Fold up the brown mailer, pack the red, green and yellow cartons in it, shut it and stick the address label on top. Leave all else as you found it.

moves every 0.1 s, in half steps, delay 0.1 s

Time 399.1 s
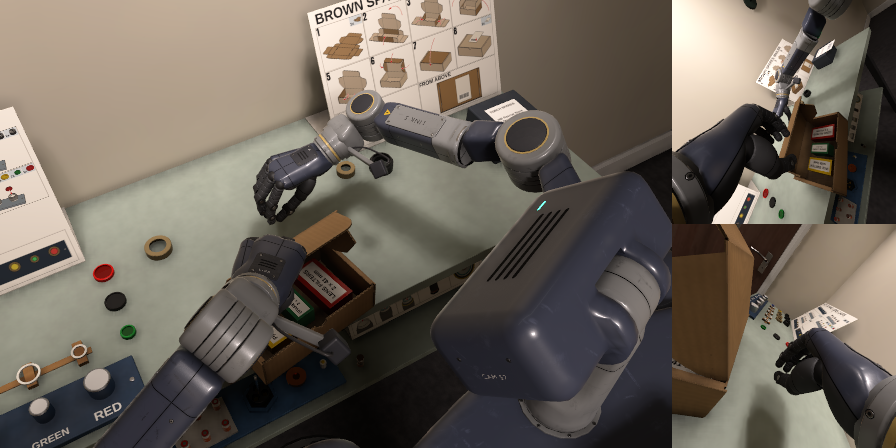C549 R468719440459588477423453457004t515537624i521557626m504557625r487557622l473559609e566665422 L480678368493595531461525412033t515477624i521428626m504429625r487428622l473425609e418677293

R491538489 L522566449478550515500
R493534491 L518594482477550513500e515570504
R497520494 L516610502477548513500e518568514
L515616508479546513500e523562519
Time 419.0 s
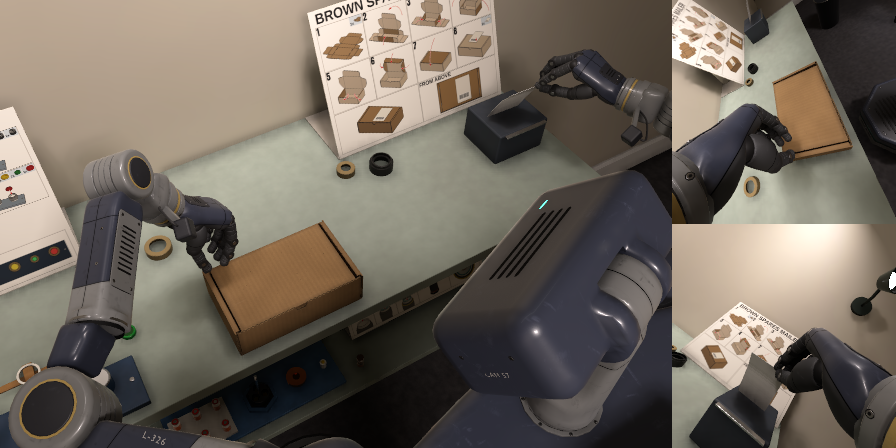C549 R589692497435560547454420538000t515541624i521550625m504551625r487547622l472549609e647667390 L447706408496599484427486433013t515467625i521439625m504440625r487439621l473437610e423669326

R411496433481508496500
R409498431481510496500
R409496431481510496500
R409498431481510496500t501503499i499497499
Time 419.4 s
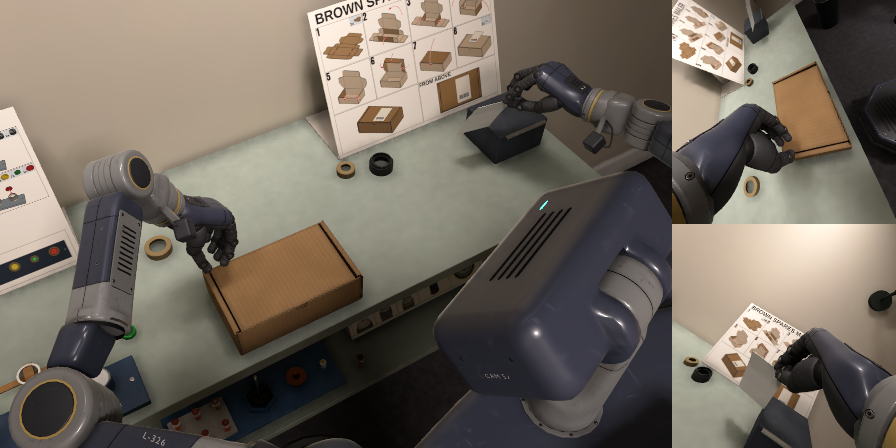C549 R569692483440568542455428553000t515541624i521550625m504551625r487547622l472549609e650659383 L447706408496599484427486433013t515467625i521439625m504440625r487439621l473437610e423669326

R409500431482508498500
R411498433484508502500
R411498433488508503500i500496499
R411500433491508507500
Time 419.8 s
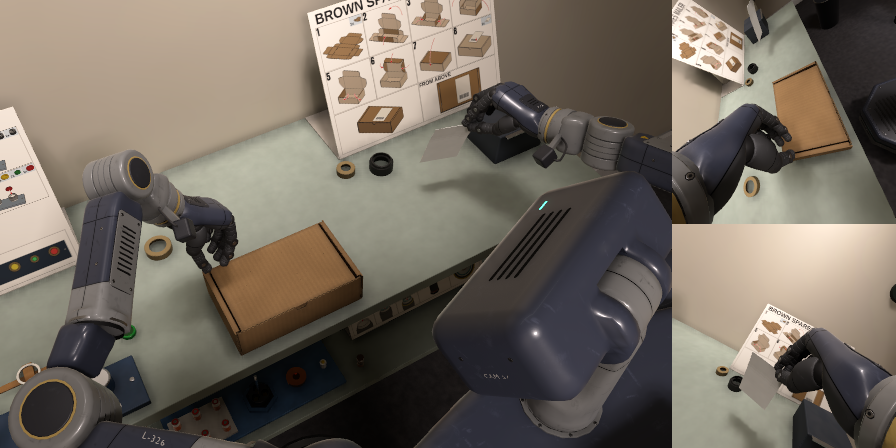C549 R550692468443573537459436565000t515541624i521551626m504550625r487547622l472549609e649659385 L447706408496599484427486433013t515467625i521439625m504440625r487439621l473437610e423669326

R413502432493508511500t501506498i500494498
R413502432496506515500
R413502432496506517500i499495498
R413502432498508516500e435620544
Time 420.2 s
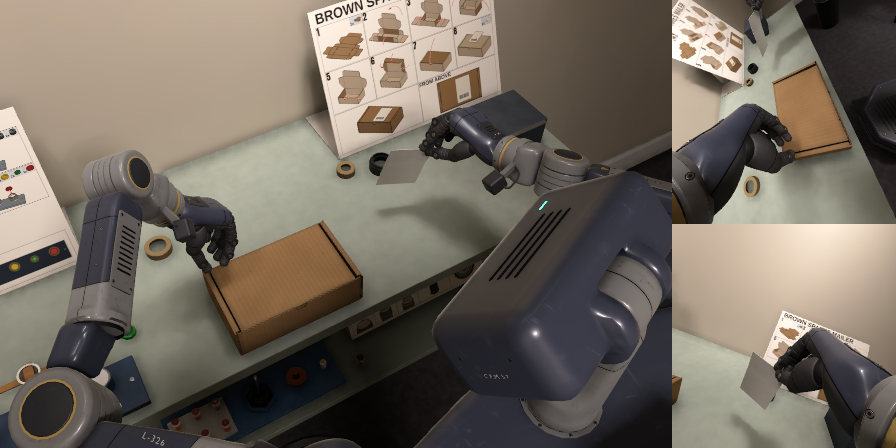C549 R530693453438570536468436570000t514541623i522550625m504550625r487547622l472549609e643682393 L447706408496599484427486433013t515467625i521439625m504440625r487439621l473437610e423669326

R413502432498508516500e419612542
R413502432498508518500e404606538
R413502432498508518500e391594534
R413502430498506516500e382582525
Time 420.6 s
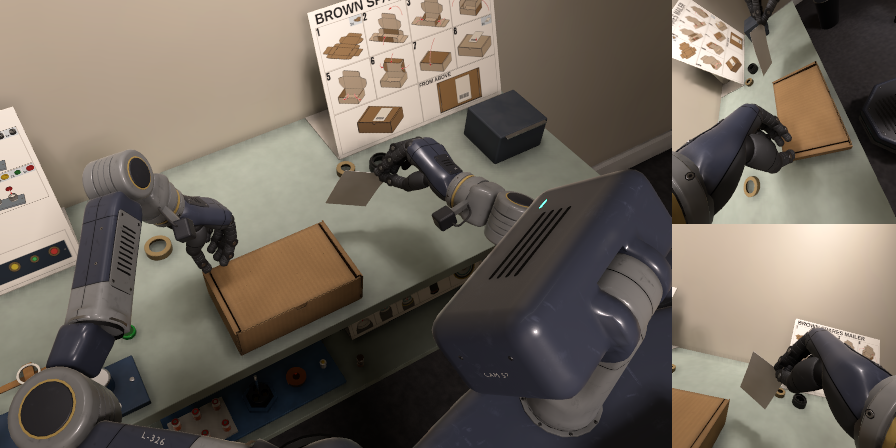C549 R510693438431562539482434572000t514541623i521550625m504551625r487547622l472549609e622706402 L447706408496599484427486433013t515467625i521439625m504440625r487439621l473437610e423669326

R413502430498506516500e377568517
R413504432498508516500e374554510
R413502432498508518500e373542502
R413502430498508518500e374530496
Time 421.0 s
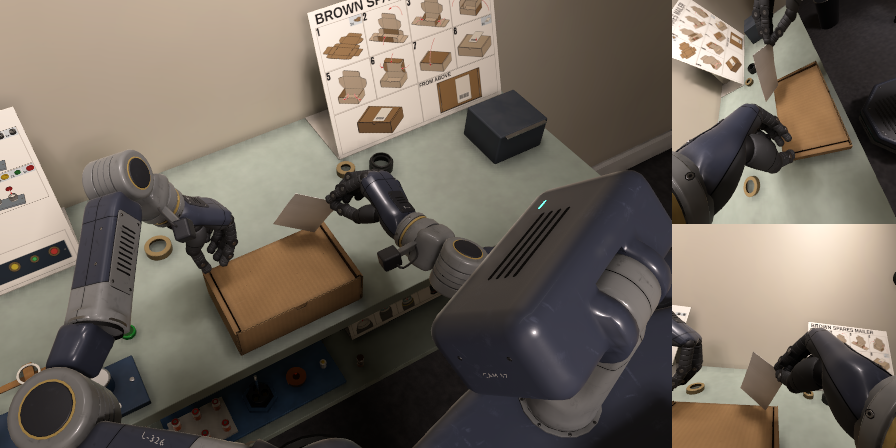C549 R493693425427554541493434574000t514541623i521550625m504551625r487547622l472549609e601716404 L447706408496599484427486433013t515467625i521439625m504440625r487439621l473437610e423669326

R433502446500506514500
R470500471
hold
R504498500
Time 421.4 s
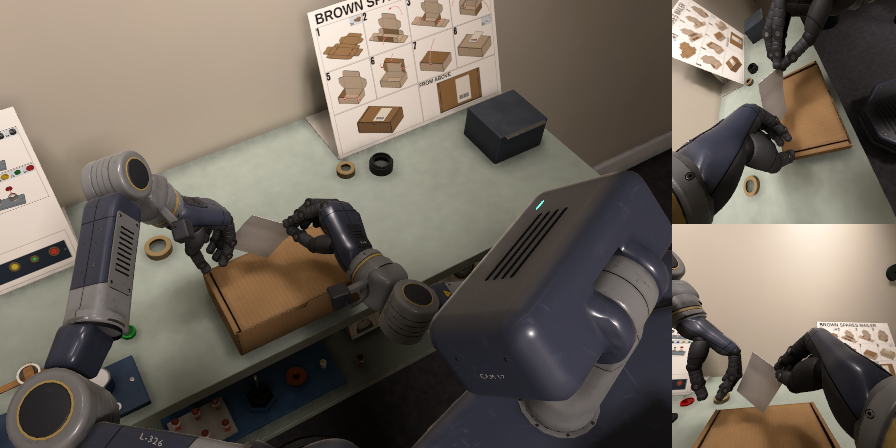C549 R479693415424548545502434575000t514541623i521550625m504551625r487547622l473549609e582720402 L446706408496599484427487433013t515467625i521439625m504440625r487439621l473437610e423669326

hold
hold
hold
hold
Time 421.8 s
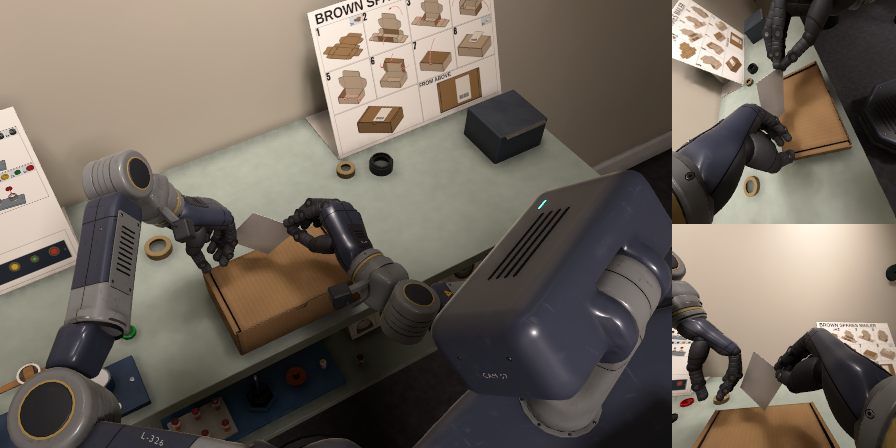C549 R479693415424547544502434575000t514541623i521550625m504551625r487547622l473549609e582720402 L447706408496599484427486433013t515467625i521439625m504440625r487439621l473437610e423669326

R504500500
hold
Rt501503500i500497499
hold
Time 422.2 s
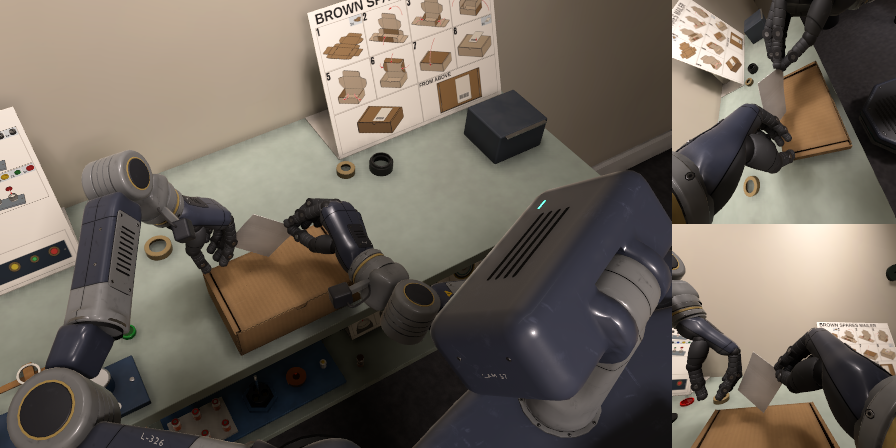C549 R479693415424547544502434575000t514541623i521550625m504551625r487547622l473549609e582721402 L447706408496599484427486433013t515467625i521439625m504440625r487439621l473437610e423669326

hold
Ri499496499
hold
Rm500499500
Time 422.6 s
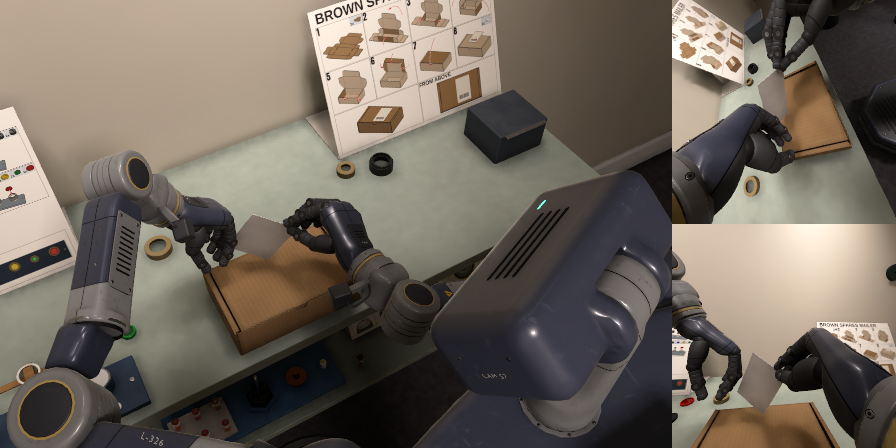C549 R479694415424547544502434575000t514541624i521551626m504551625r487547622l473549609e582721402 L447706408496599484427486433013t515467625i521439625m504440625r487439621l473437610e423669326

Rt501504499i500496499 Le503510508
Le505528511
Le508536515
R502498498 Le510538517
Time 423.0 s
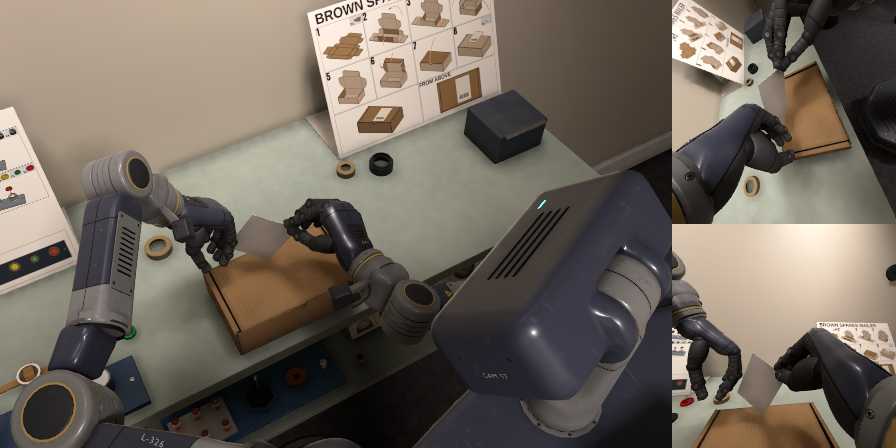C549 R479694415424547544502434575000t514541624i522550626m504550625r487547622l473549609e582721402 L447706408496599484427487433013t515467625i521439625m504439625r487439621l473437610e423671327

L500492498500496500500t500504500i500496500m500496500r500496500l500496500e509534511
L491462493506480499500t500511500i500489500m500488500r500489500l500488500e499518490
L484430486514462498500t500511500m500489500
L486420486518452498500i500493500r500493500
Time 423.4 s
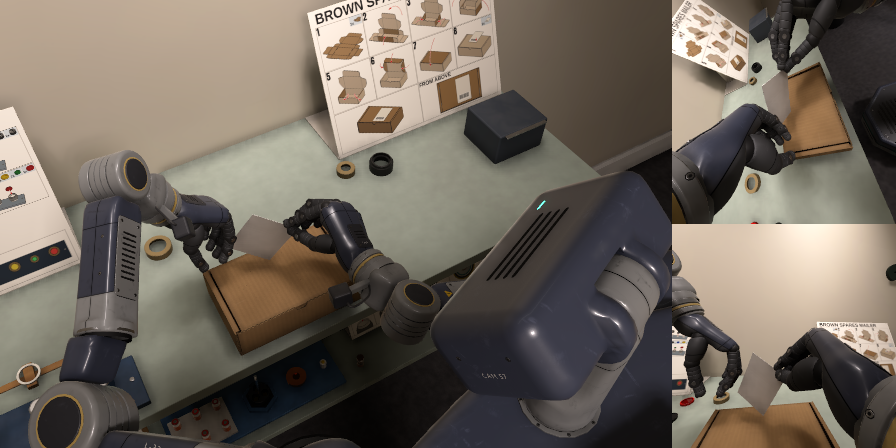C549 R479694415424547544502434575000t514541624i522550626m504550625r487547622l473549609e582721402 L446703408498599486432488428021t515471625i521435625m504435625r487435621l473432610e424678327

L499428490518450498500
L520444499516450498500
L539458509516450496500
L552466514518450496500
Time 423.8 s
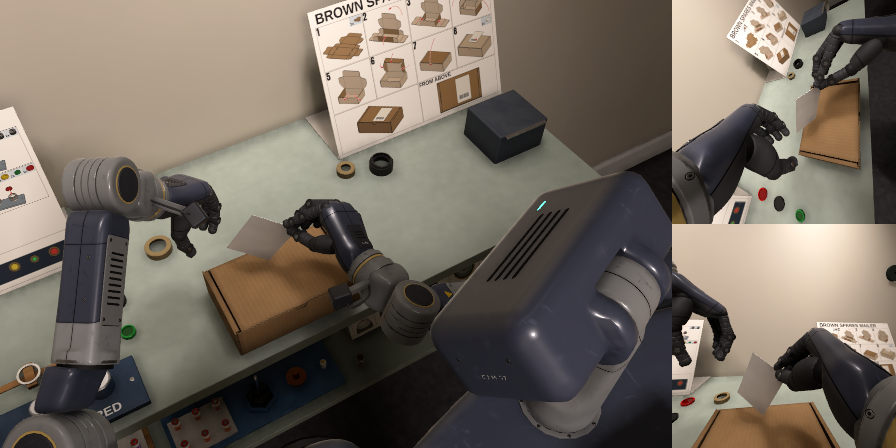C549 R479693415424547544502434575000t514541624i522550626m504550625r487547622l473549609e582721402 L447687407502600501468502405035t515478625i521428626m504428625r487428621l473425610e420675318

L556470513518448498500
Rt501503499 L558470513518448498500
L558472513518450496500
L554478513516454496500
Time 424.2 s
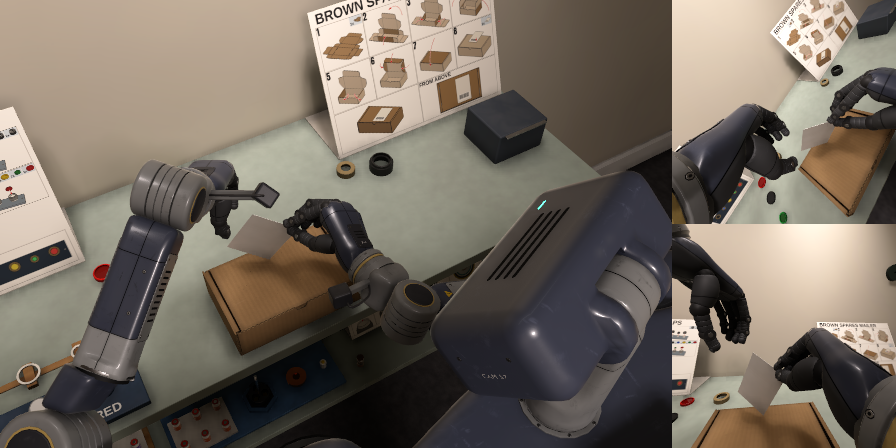C549 R479693415424547544502434575000t514541624i522550626m504550625r487547622l473549609e582721402 L458680411501599516507516401036t515479625i521428626m504428625r487428621l473425610e421670321

L546488512514460496500
L528512513510474497500
L509536511504488500500
L499546508e500520498
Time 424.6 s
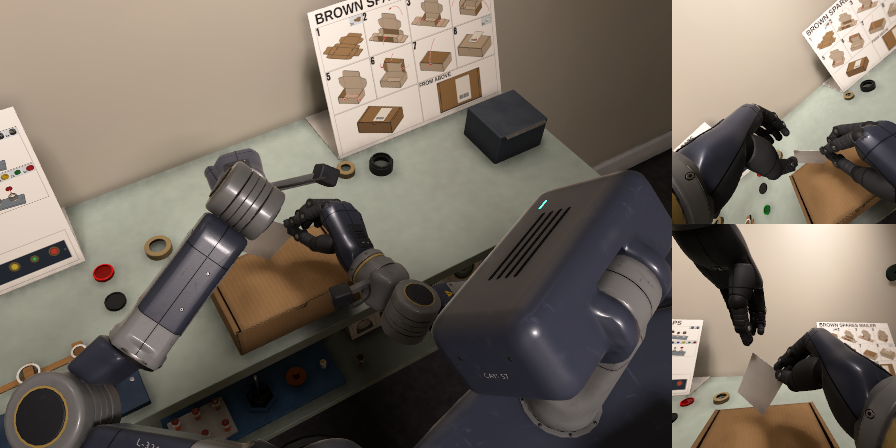C549 R479693415424547544502434575000t514541624i522550626m504550625r487547622l473549609e582721402 L466680414498597524531524408036t515479625i521428626m504428625r487428621l473425610e423669327

L497542506
L497534504
Ri500497499 L499526504
L500514502
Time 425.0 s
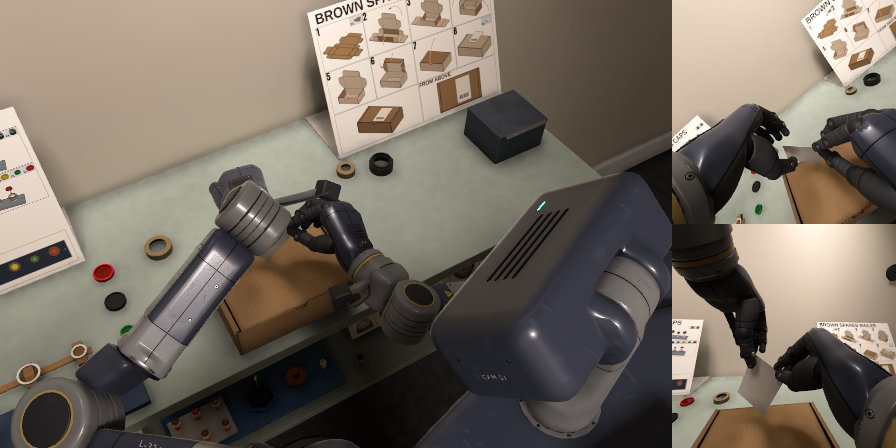C549 R479693415424547544502434575000t514541624i522550626m504550625r487547622l473549609e582721402 L465688416498597524532524408036t515479625i521428626m504428625r487428621l473425610e423672326

hold
Rm500499500 L502498498
hold
Rt500503498
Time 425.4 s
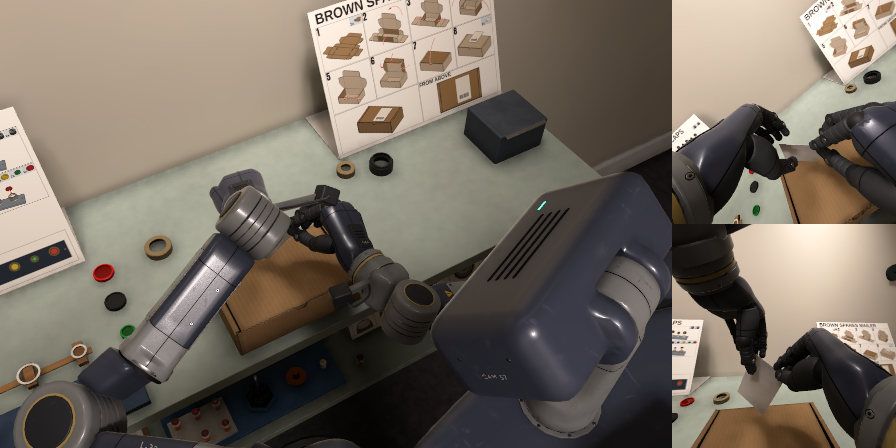C549 R479693415424547544502434575000t514541624i522550626m504550625r487547622l473549609e582721402 L465690416498597524531524408036t515479625i521428626m504428625r487428621l473425610e423674325

Rt501506497i499495498m500498499
Rt501507498i498494498
L504496500
hold
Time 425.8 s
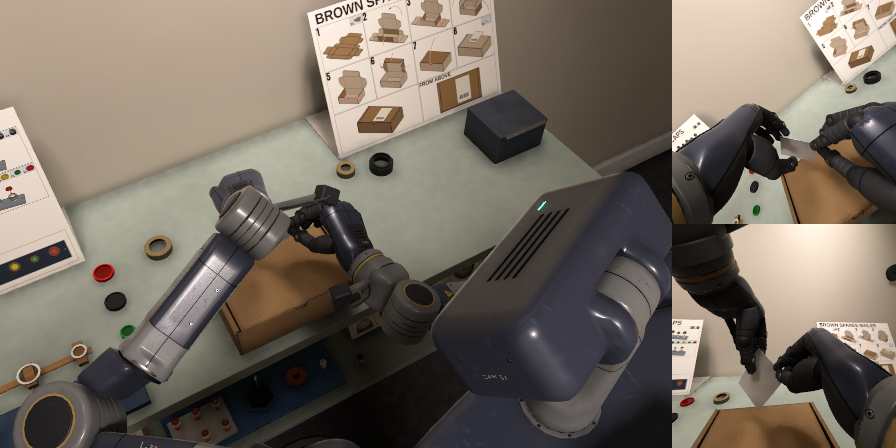C549 R479693415424547544502434575000t514542624i522550625m504549625r487547622l473549609e582721402 L465690416498597524531524408036t515479625i521428626m504428625r487428621l473425610e423673326

Rt502509497i499493497
Rt502510497
Ri499493497
L502500500498502500500t500494500i500505500m500505500r500504500l499504500
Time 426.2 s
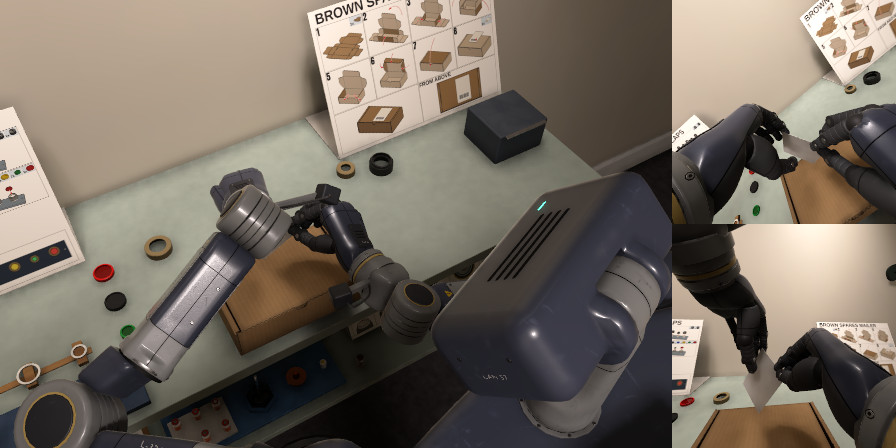C549 R479693415424547544502434575000t513543624i522550625m504549625r487547622l473549609e582721402 L465690416498597524531524408036t515479625i521428626m504428625r487428621l473425610e423673326

L502498504496506502500
Ri499492497m501498499 L503498508495510505500t500494500i500506500m500505500r500504500
L505498507495510505500t500495500i500506500m500505500r500504500l500505500
L505498505493510505500t500495500i500506500m500505500r500504500l500506500
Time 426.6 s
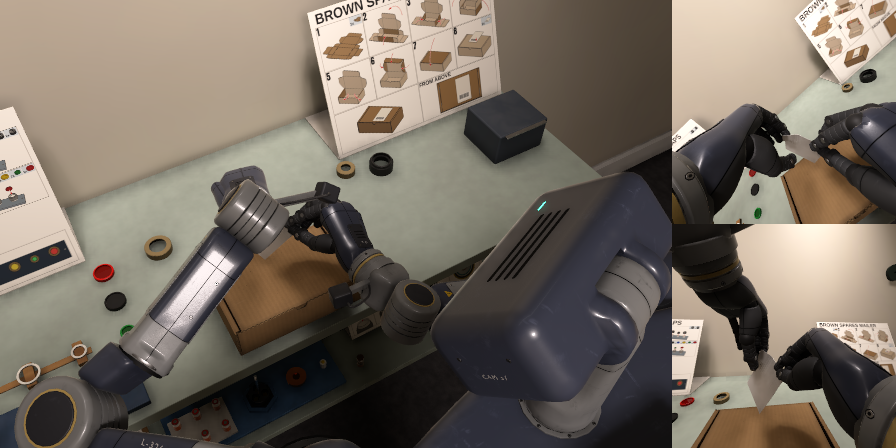C549 R479693415424547544502434575000t514543624i522550626m504549625r487547622l473549609e582721402 L466690417497598521526521406024t515472625i521434626m504433625r487432621l472429610e424672327

L503498506493512505500t500495500i500506500m500505500r500504500l500506500
L503498508495512505500t500495500i500506500m500505500r500504500l500506500
L505498507495510505500t500495500i500506500m500505500r500504500l500506500
L505498505493510505500t500495500i500506500m500505500r500504500l500506500
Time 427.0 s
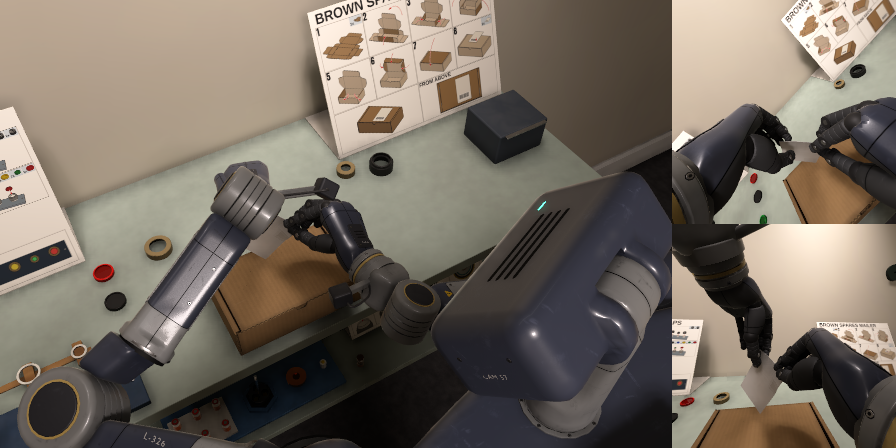C549 R479693415424547544502434575000t514543624i522550625m504549625r487547622l473549609e582721402 L466690419495598517518518403013t515467625i521440626m504439625r487437621l472436610e424671329

L503498506495510505500t500495500i500506500m500505500r500504500l500506500
L503498506495510505500t500495500i500506500m500505500r500504500l500506500e500488504
L502498504494508503500t500495500m500505500r500504500l500505500
L502498502496504502500t500493498i500506498m500502499r500507500
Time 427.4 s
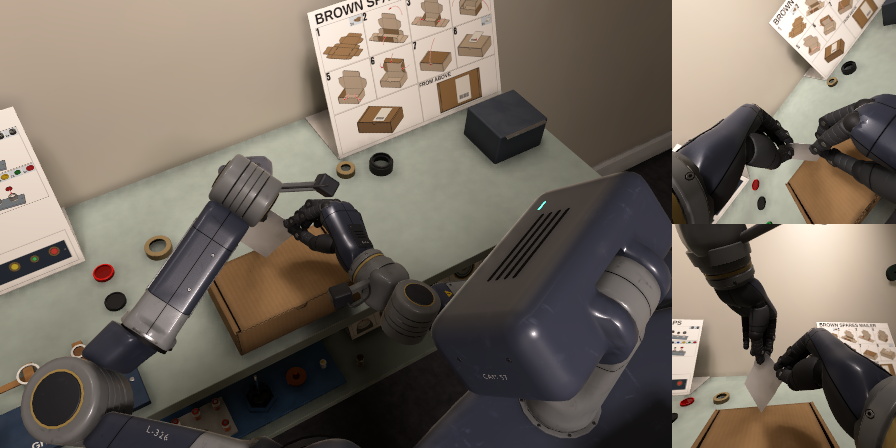C549 R479694415424547544502434575000t514543624i522550625m504549625r487547622l473549609e582721402 L466690420493599512510513401000t515461625i521447626m504445626r487442621l472444610e425669331

Lt502479491i499512495m500505497r500510500l500506499
Lt504466482i498518491m501508495
Lt505462479i498519491m501510495
Li497520490m501511495
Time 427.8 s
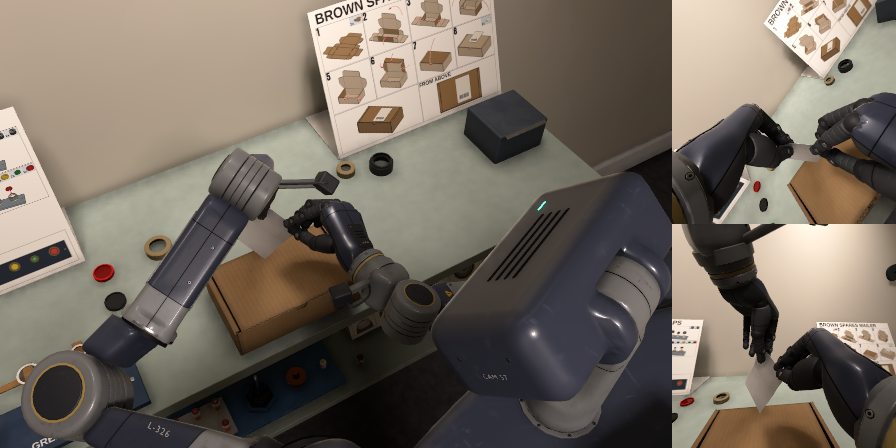C549 R479693415424547544502434575000t514543624i522550626m504549625r487547622l473549609e582721403 L466690421492599511508511401000t515459624i521450626m504446625r487452621l472451609e425668331

Lt506465481i498522489
Lt506466481m500512494
L502498500
Lm501512494
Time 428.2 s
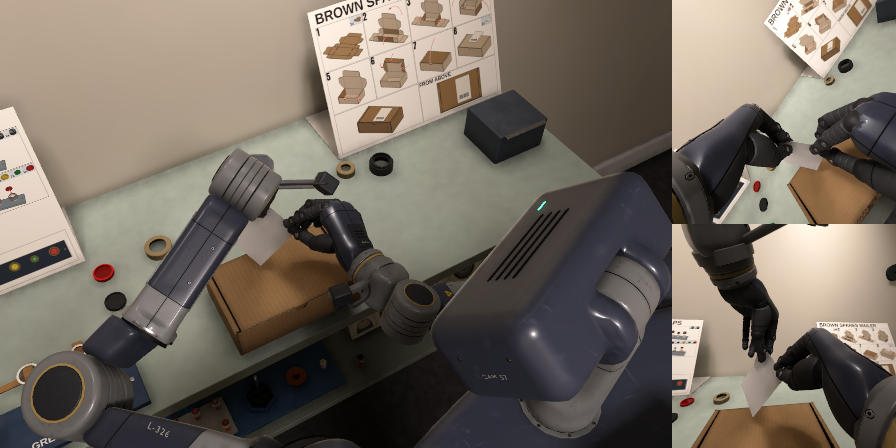C549 R479693415424547544502434575000t514543624i522550626m504549625r487547622l473549609e582721403 L466690421492599511508512401000t514458624i521449626m503447625r487453621l472451609e425668331

Rt502506498i499493498
Rm500499499
Rt502504499i499495498m500501500r500501500l500501500
Rt501498499i500502500m500506500r500507500l499505500
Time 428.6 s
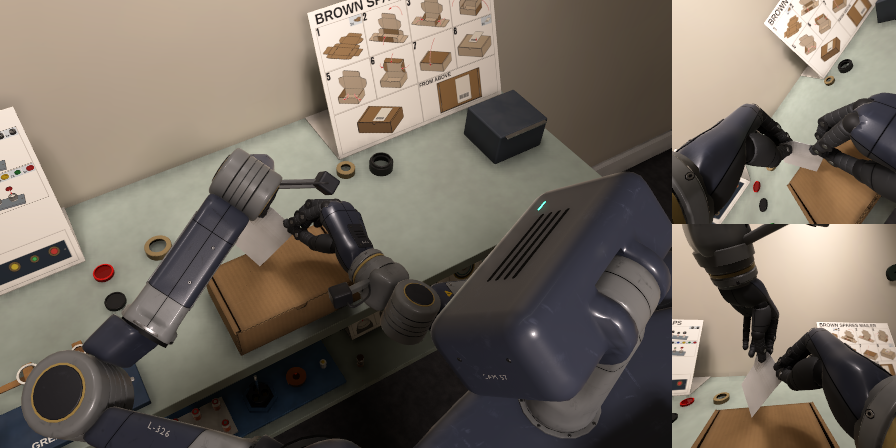C549 R479693415424547544502434575000t514543624i522549625m504548624r487547622l473549609e582721403 L466690421492599511508512401000t514458624i521449626m503447625r487453621l472451609e425668331

Rt501492500i500510501m500508501r500510500l499511500
Rt501490501i500513502m500511501r500512500l499514500
Rt501491501i500510500l500509500
Rt499491501i499505499r500506500l501505500
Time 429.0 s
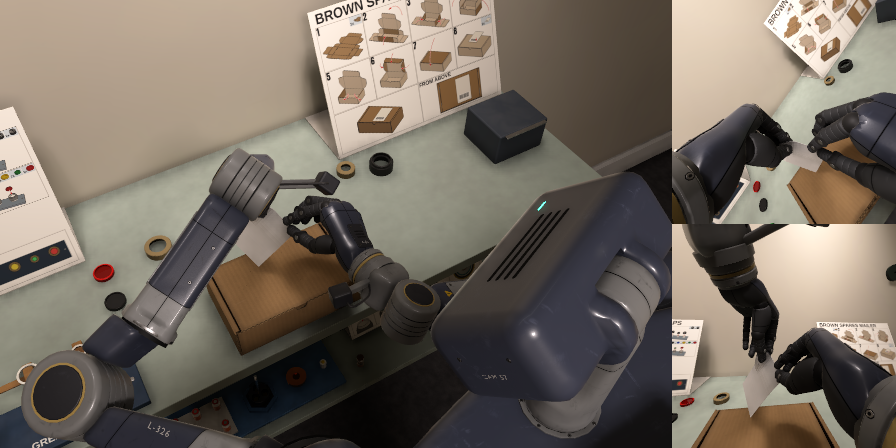C549 R479693415424547544502434575005t516538624i522559627m504558625r487558622l472562609e582721403 L466690421492599511508512401000t514458624i521449626m503447625r487453621l472451609e425668331

Rt498492501
Rt498491501
Rt497492502
Rt497492502
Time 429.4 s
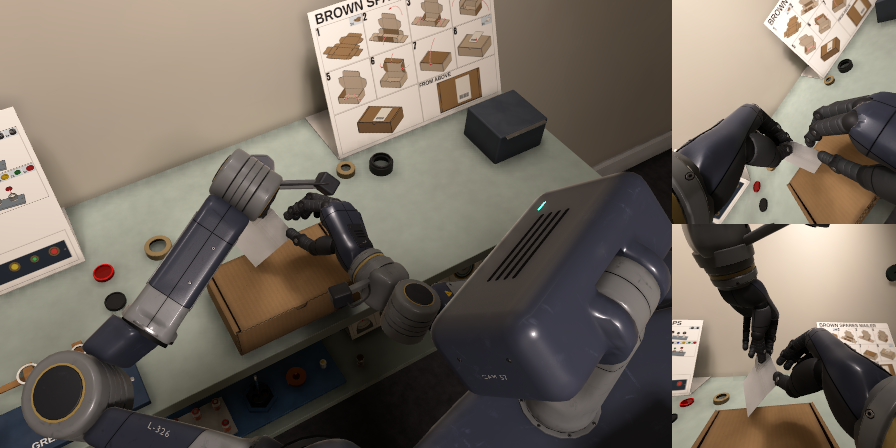C549 R479693415424547544502434575012t517534623i521561625m504561626r487562622l473564609e582721403 L467690421492599511508512401000t514458624i521449626m503447625r487453621l472451609e425668331

Rt497492502
Rt497493501 Li498523488
Rt497493501
hold
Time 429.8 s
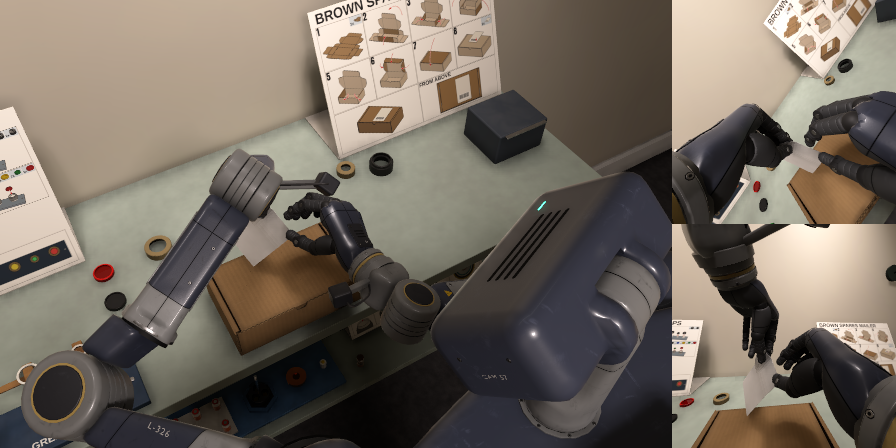C549 R479693415424547544502434575014t516532624i521561625m504561626r487563622l473564609e582721403 L466690421492599511508512401000t514458624i521450626m503447625r487453621l472451609e425668331

R513496494t497494501
R533488492
R554488499e550502494 L498488498
R570494511t496496500e577502488 L492476497
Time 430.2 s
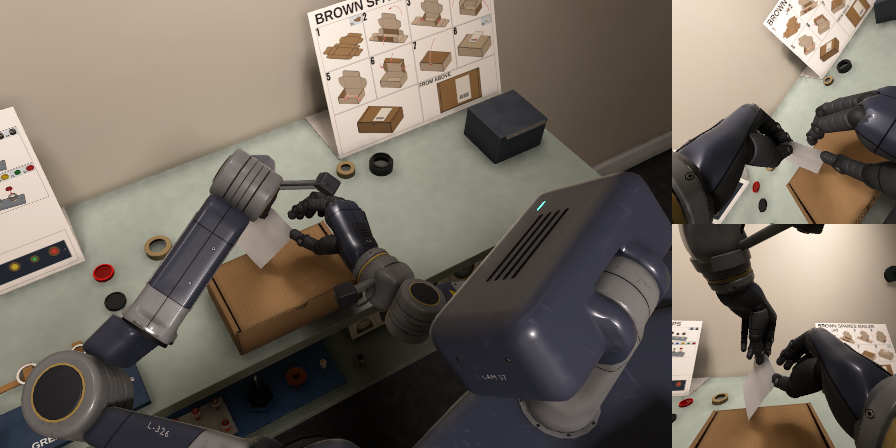C549 R483692414424547544502434575017t515529625i521561625m504561626r487563622l473564609e587721402 L467689421492599511508512401000t514458624i521450626m503447625r487453621l472451609e425667331

R574502527498500498500t501503499e591500485 L499478492504498498500
R571508537497500494500t502505499e595492484 L499486490511496495500
R555510537498500484500e570476499 L498494486519492490500
R530510529496502468500e520460530 L500504484527486487500t506467482i498524488
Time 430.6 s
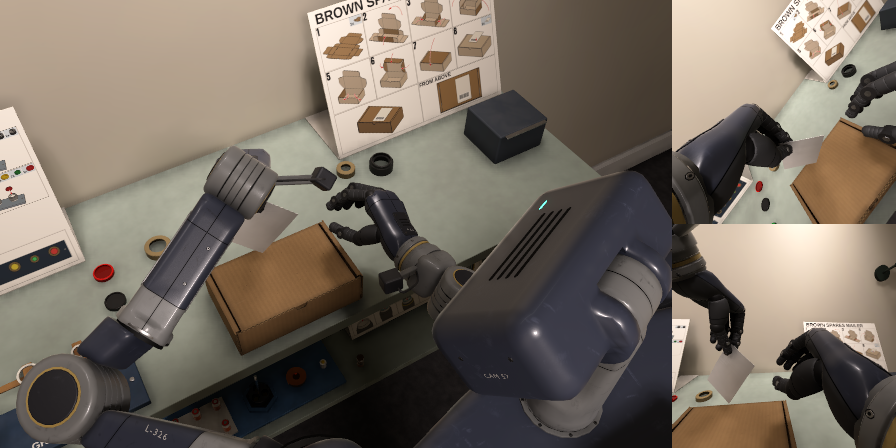C549 R497693420425549544501434576016t515530624i521561625m504561626r487563622l473564609e603721399 L466686420494599515510516402000t514458624i521450626m503447625r487453621l472451609e424667329

R508508519495504456500t500501500e475448558 L500510482531484486500
R494508513494504450500e446438567 L501512480532486484500
R489506509494498448500 L501512480532486484500
R489506507494488452500 L501512480532484484500
